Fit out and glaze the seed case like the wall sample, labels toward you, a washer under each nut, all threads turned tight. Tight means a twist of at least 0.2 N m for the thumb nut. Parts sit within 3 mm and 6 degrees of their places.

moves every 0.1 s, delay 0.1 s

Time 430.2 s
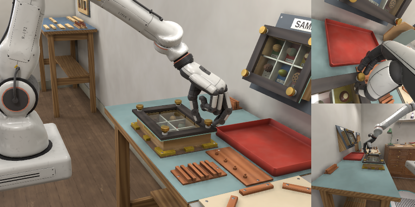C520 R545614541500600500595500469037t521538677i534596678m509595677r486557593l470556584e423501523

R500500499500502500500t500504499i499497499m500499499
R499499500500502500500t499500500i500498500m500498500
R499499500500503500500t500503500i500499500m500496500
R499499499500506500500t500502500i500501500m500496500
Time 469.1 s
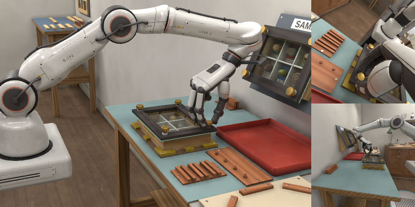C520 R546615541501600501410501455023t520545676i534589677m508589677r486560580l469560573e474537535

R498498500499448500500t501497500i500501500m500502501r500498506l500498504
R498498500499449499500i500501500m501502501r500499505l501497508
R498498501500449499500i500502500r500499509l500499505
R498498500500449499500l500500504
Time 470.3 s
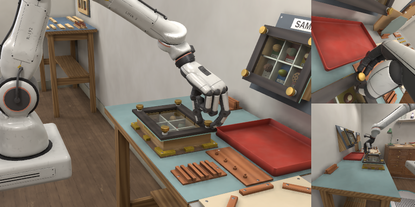C520 R545615541499600500588501453032t521540677i534593677m509593678r486557594l469556584e427502526

R500498499501493499500
R499499499
hold
hold
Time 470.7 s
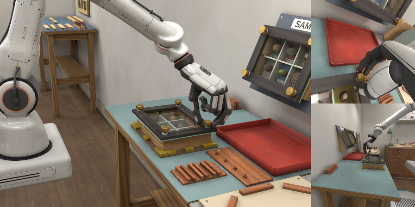C520 R545614540500600500595500470032t521540677i534593677m509593678r486557594l470556584e424501524

hold
hold
R500500500
hold
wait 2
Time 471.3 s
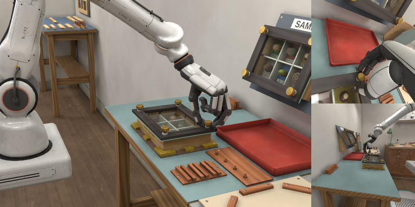C520 R545615540500600500595500469032t521540677i534593677m509593678r486557594l470556584e424501524

R499500499500501499500t500507500i499496501m500494500
R500500499500502499500i499492501
R500500499500502500500i500496500m500494499
R499499500500503500500t500502499m500498499
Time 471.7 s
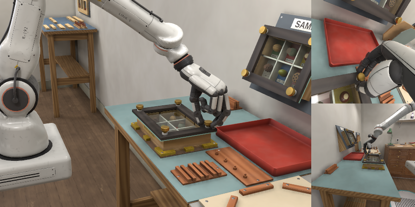C520 R545615540501600500595499468021t522545677i533588679m509588678r486557594l470556584e424501524

R499499500500505500500t501510497i500497498m500495498r500500498l500500499
R499499500500510500500t501517495i499492498m499492497r500500496l501500496
R499500500500525500500t501513497i499494499m499493498r500500496
R500499501500540500500t501514496i498493498m499493497r500500496l501501496
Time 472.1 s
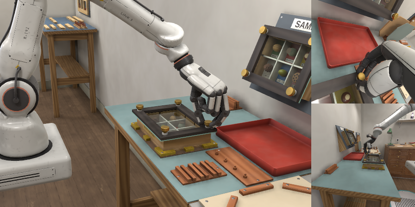C520 R545615540501600501589500455017t521548676i534587678m509586678r486557591l470556582e425502525

R501499501500546500500t502516495i498492498m500492497r500500496l501501496
R501500501499547501500t502518494i498491497r500500496
R501499501499548501500t502519494m500491497r500501496l500501497
R501499500500549501500t502518494m500492497r500501496l500501497
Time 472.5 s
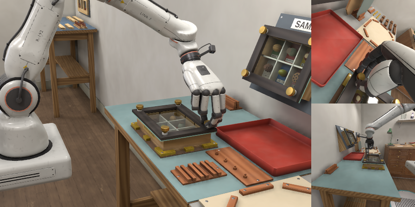C520 R545615541501600501539500408016t521549676i534586678m509586678r486557586l470557577e438507532

R501499500500550501500t502517494r499501496l500501497
R501499500500549501500t502516495m500493497r499501496l500501497
R500499499501550501500t502515495i499492497
R500499499501549501500r500502498l500501498
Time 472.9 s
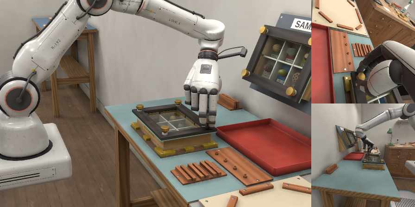C520 R546615541502600500465500406016t521549676i534587678m509586678r486558581l469558574e456520539

R500499499501549501500l500501499
R500499499502550501500t504517495m500492497r500502499
R499499499502550501500
R499500499501548500500t506518495i498492498m499491496r499502499
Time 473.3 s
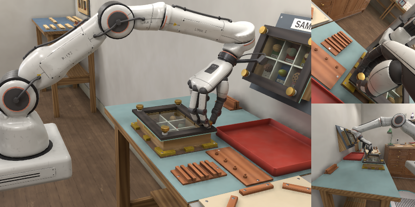C520 R546615540501600500410501456015t518549676i534586677m509586678r486560580l469559572e472536536

R499499499501533500500
R499499499t508516495
R499499500502502500500t509515496i497493498m500494497
Rt510513496i498494498m500495498
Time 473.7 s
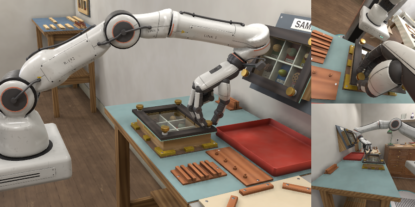C520 R546615540501600500400501493014t517550676i535586677m508585677r485561580l469559572e477542531

R498499500501501500500t510511497
R498499500500508500500i498494498m500496498
R499499499500517500500
R499500498500514500500i498492498
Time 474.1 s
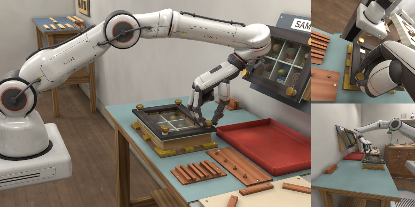C520 R546615541500600500400500502015t519549676i534587678m508583676r485561580l469559572e477542530

R499500497501506500500t509515496i498491497
Rt509516495i498490497m500497499
hold
Rt508513496i498492497m500498499
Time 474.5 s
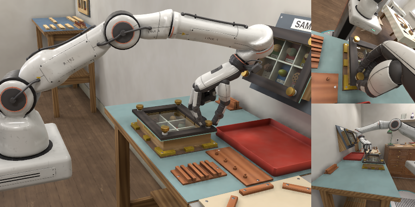C520 R546615541500600501401500511015t519549676i534587678m508583676r485561580l469559572e478542528

R499499498499499500500t504505499i499497499m500499500
R499499497499498499500t500499500i500501500m500501500
R499499497500496499500t500499500i500501500
R499499498500492500500t501498500i500502500m500502500
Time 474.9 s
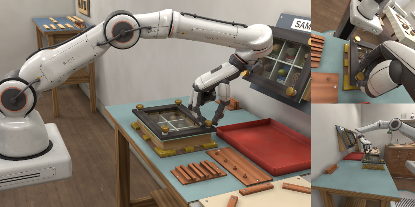C520 R546615541501600501400501508017t518547676i534588678m508584677r485561580l469559572e478542528

R499499499500478500500t501498500i500502500m500502500
R499500500500463500500t501495500i500504500m500505500r500500501l500500501
R499499501499454500500t502494500i500504500m500507500r500500504l500500504
R498499501499449499500i500502500m501508501r500499506l501497507
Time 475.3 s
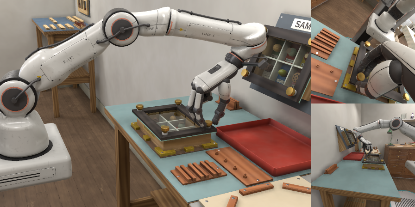C520 R546615540500600502405501468025t519543676i534591678m508588677r485561580l468559573e476541532

R497499501499447499500m501504501r500498505l501497508
R498498501499448499500t501499500r501495506
R498498501499450499500m500499500r500496506
R498498500499449499500l501500502
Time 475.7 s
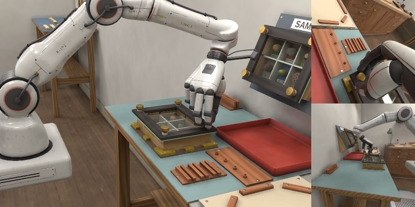C520 R546615541500600502456502410032t521540676i534592678m509594678r486557588l469556581e464527538

R498498500499450499500r500500503l501500502
R497498500499450499500r500501502l501500502
R497499500500451499500r500501502l501499502
R498499500500453499500r500501502
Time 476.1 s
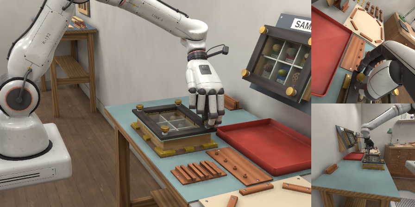C520 R545615541499600500530501405032t521540676i534592678m509593678r486556592l470556583e445512535

R498499499500454499500
R497498499501458498500
R498498499501462498500
R498498499501466499500
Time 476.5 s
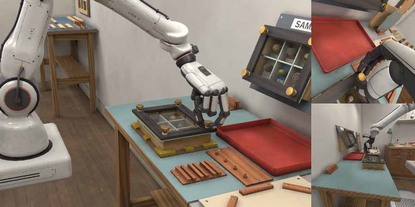C520 R545615540500600500583500445032t521540676i534592678m509593678r486557594l470555585e430503527

R499499499501477499500
hold
R499499499501499499500
hold
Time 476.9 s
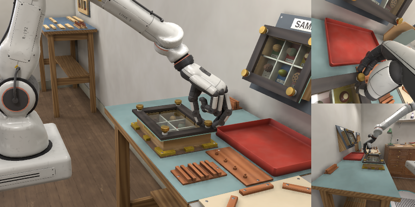C520 R545615540500600500595500469032t521540676i534592678m509593678r486557594l470555585e424501524

R499499500501500500500i500499500m500499500
R500499500501501500500t501506500i500494500m500493500
R500500500500502500500t501505500i500496500m500497500
R499500500500502500500t501512497i499495498m500495498r500500498l500500498
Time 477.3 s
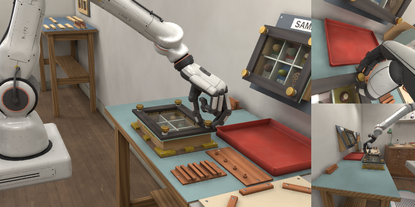C520 R545615540501600501595500468026t521543676i534589678m509589678r486557594l470555585e424501524

R499500500500502500500t500500501i500498500m500498500r499500500l500500501
R499499499500505500500t500496501i500497501m500496501
R499499500500509500500t501507498i499497499m500497499r500500499l501500500
R499500500500522500500t502524492i498490496m499490495r500500496l501500496
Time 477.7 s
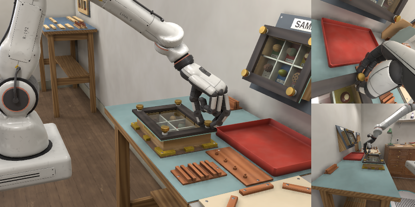C520 R545615540500600501593500463022t521544677i534586678m509587678r485557594l470555585e425501524

R499500501500537500500t504537485i497484493m499484491
R500499501499545500500r500500496l501501496
R500499500499548501500t507533487i497483494m499482493r500500496l501501496
R499499499500549501500m499481492r500501496
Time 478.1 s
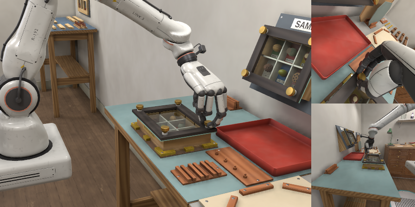C520 R546615541501600501559500419014t517550674i534584677m509587677r486557589l470556580e433505530

R499499499500549501500t512533487r500501496l500501497
R500499499500549502500r500501496l500501497
R500499499500550502500t515533487r500501496l500501497
R499499499500551501500t517533486r500501496l500501497
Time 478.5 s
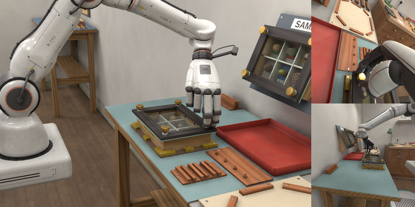C520 R546615541502600500488501401012t512551674i535582676m509587677r486557584l470558576e451515537

R498499499501550501500
R498499500501537501500t521533487m498480491r500502498l500501498
R499499500501517501500t522532486i495485494m498482491
Rt523531487i495483493m499485492r499502499l500501499
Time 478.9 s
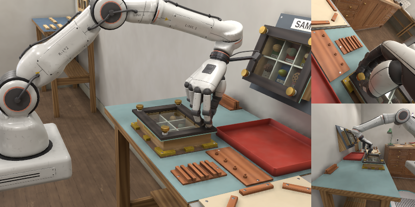C520 R546615541501600499433500426010t511553674i535584677m508584676r486559581l469559573e467530539

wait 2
Rt522532486i495482493m499485493r500501499
hold
R498499499
hold
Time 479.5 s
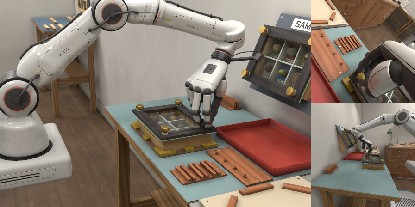C520 R546615541501600500433501426012t516551674i535585677m507584676r486561579l469560572e467531538

Rt521534485i495480492
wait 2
Rt515524491i496486495m500489495
R498498499500500500500t504507498i498496499m500497499
R498498499500496500500t499500500i500501500m500501500
R498498499500490500500t500499500i500501500m500502500
R498498499500475500500t500499500i500502500m500502500
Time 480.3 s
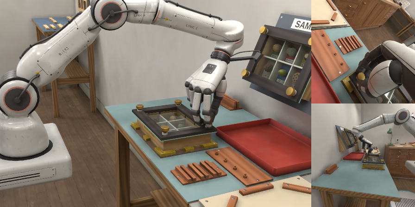C520 R546615541501600500436501423015t517549675i535586677m507585677r486561579l469560572e467530538

R498499499500459500500t500499500i500502500m500503500
R497498500500452500500t501494500i500506500m500506500r500499502l500499502
R497498500500450499500t503493500i499505500m501506500r500499505l501497504
R498498500500451499500t504493501m501504501r500498505l501497508
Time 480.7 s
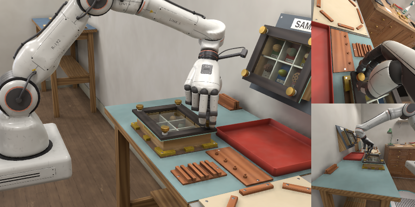C520 R545615540500600501485501401022t517546675i536589677m507589677r486560580l468559573e454518538

R498498500500451499500t503497501i499501501r500498509l501499505
R498498499500452499500r500499506l500500503
R498499499500452499500i499500500r500500505l501500502
R498499499501457499500i499500500r500500503l500500502
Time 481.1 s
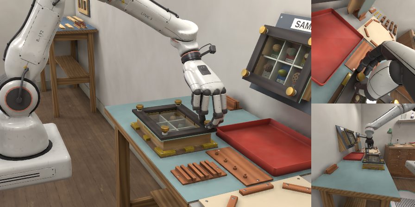C520 R545615541499600500556501417032t521539676i535593678m508593678r486558589l469557579e436506531

R498498498501462498500r500500503l501500502
R499498498501466498500l500500502
R499498499501479499500r500499502l501500502
hold
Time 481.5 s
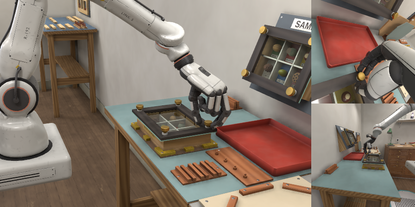C520 R545615540500600500593500464032t521540676i534593678m508593678r486558592l469557582e425502524

Rl501499501
Rl500499501
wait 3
R500499500
hold
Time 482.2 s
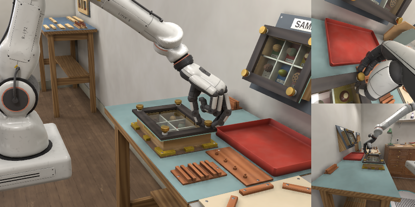C520 R545615540500600501595500469032t521540676i534593678m508593678r486557594l469556584e424501523

hold
hold
R500500499500501500500t501505500i500495500m501495500
R500500499500502500500t501510500m501490500
R500500500500502500500i500495500m500496500
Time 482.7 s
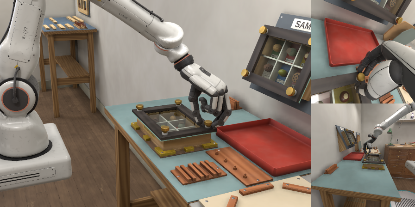C520 R545615540500600501595500468027t521542676i534590678m509590678r486557594l469556584e424501524

R499500500500503500500t500503500i500494500m500495500
R499500500500505500500t500504499i500497499m499496499l501500500
R499499500500510500500t502518494i498491497m499489496r500501496l501500498
R499500500500525500500t504532487i497486494m499484492r500500496l501501496
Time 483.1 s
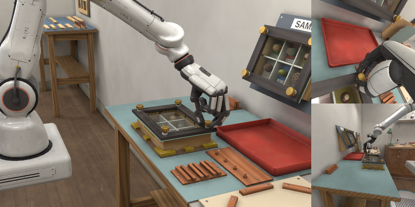C520 R545615540500600501592500462018t521547677i534586678m509586678r486557594l470556584e425502524

R499500501500540500500t505537484i497482493m499480490r500500496
R500499501499546500500r500500496l501501496
R500499500499548501500t510535486r500500496l501501497
R500498499499549501500t514534486i496486494r500500496l501501497
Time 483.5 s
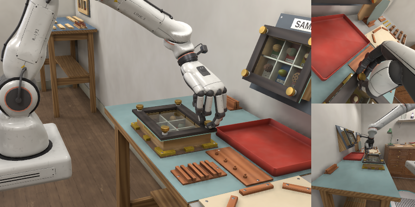C520 R546615541502600501556500417013t513551675i535583677m508587678r486557588l470557579e433505530

R499498499500550501500t517532487i496487495r500501496l500501497
R500499500500550501500t518529488i496487495m500484492r499501496l500501497
R501499500500550502500t519527490i496487495m500487494r499501496l500501497
R503498500501550501500t519524491i496485494m500494497r499501497l500501497
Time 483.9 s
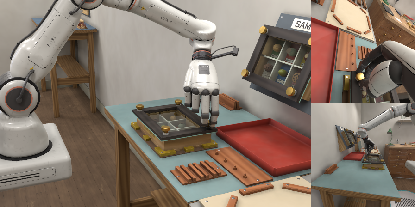C520 R545616541501600500483500401006t512554673i534586677m508576673r486558583l470558575e451516538

R505498499501548500500t512520493i497487496r500501497
R506498498501533501500t512520493i497484495m500496499r500502498l500501498
Rt512517495i498485496
R503498496501501500500t513515496m500496500r499502499
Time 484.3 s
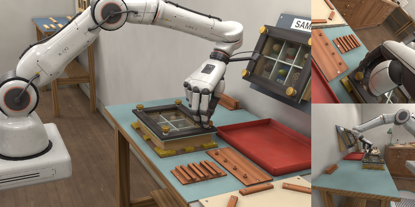C520 R545616542500600500432500427002t511558672i534588678m509576673r486559580l469560572e467530539

Rt513512497i497486496m500497500r499502499
Rt513510497i497488496m500499500
Rt511506499i498491497m500501500
R504498497t504502500i500496499m500501500r500499500
R504497497501497499500t501500500i501500500m500499500
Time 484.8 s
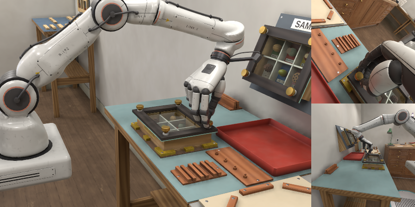C520 R545615541500600500431500427003t511557673i535587678m509576674r485561579l469560572e468531539

R503498496501494499500t500499500i500501500m500501500
R502498496500490500500t500499500i500501500m500501500
R502498497500478500500t501498500i499501500m500502500
R501498497500463499500t501495500i499503499m500506500r500500501l500500501
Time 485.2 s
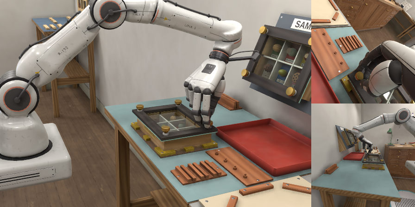C520 R545615541500600501440500420007t510555673i535590679m508577674r486560579l469560572e466530539

R501497496500454499500t506486502i499509499m501517503r500499502l500499502
R502497497500453499500t508486503i499509499m501523504r500498508l501497507
R500498499500453499500t508489503i499505500m501521504r500498506l502495507
R497498500500453499500t505495501i499498500m500507501l501498507
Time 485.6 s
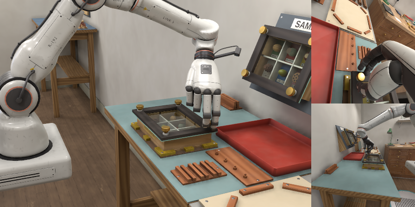C520 R546615541500600501502501400034t517542676i534599678m509595677r486558585l469557576e453517538

R497498499500454499500i500496500m500498500r500498505l500500504
R498498499500454499500t502499500l500501504
R498491499500469499500i500498500m500496500r500499504
R497482499500488499500i500499500r500500503
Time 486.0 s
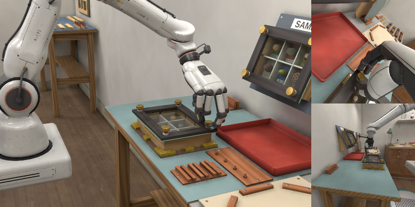C520 R545615541499600500563500423036t521539676i534596678m509596677r486556591l469556583e435506531

R489478495500493499500r500501502l501499501
R476481489501490499500r500501502l501499501
R465487484501486499500
R460495482500483500500
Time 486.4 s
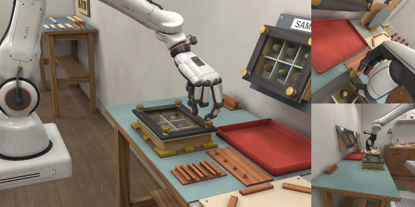C520 R538607538501600501574500433036t521538676i534595678m509595678r486557593l470555584e423501526

R457499481500482500500
R457499481500483500500
R459499482500483501500
R464500484500485501500
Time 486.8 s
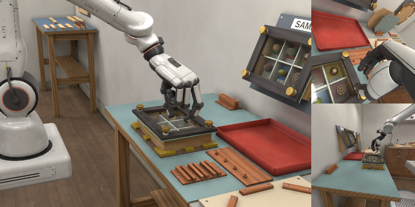C520 R520606530501600500590499456036t521538676i534595678m509595678r486557593l470555584e399498518

R474507488500490501500
R485514493500494501500
R494518497500497501500
R498516499
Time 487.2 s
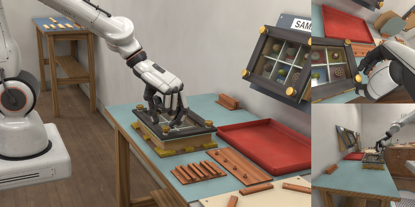C520 R510610526501600500595499469036t521538676i534595678m509595678r486557593l470555584e385500516

R500510500
R500503500
hold
hold
R501501499500501500500t500501500i500499500m500498500
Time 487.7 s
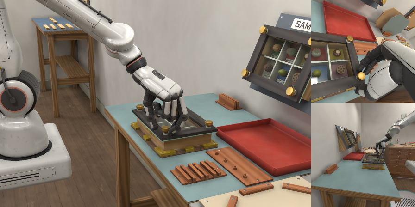C520 R510614526501600500595499469036t521538676i534595678m509595678r486557593l470555584e388499516

R502501498500502500500t500506500i500493500m500493500
R502501499500503500500t500503500i500496500m500497500
R500500500500503500500t501506499m500498499r500500499l500500499
R500500500500505500500t500501500i500498500m500498500r500500501l501500500
